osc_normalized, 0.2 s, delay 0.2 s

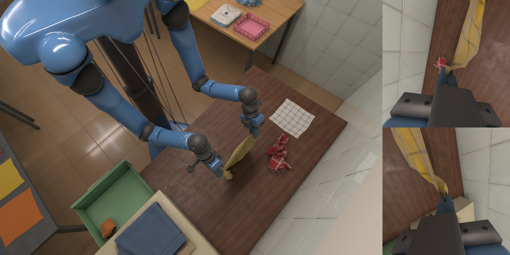R 590 -68 341, 50 1 -87, 87 -4 50, 2. L 588 193 335, 48 -14 -86, -88 -8 -48, 5. Base. Camera 686 -232 1232, -35 24 -90, 70 71 -8

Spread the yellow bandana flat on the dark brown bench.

[-0.002, 0.005, 0.001, -0.012, -0.006, 0.004, 0.90, 0.002, 0.000, 0.002, 0.004, 0.001, 0.000, 0.91, 0.000, 0.000, 0.000]
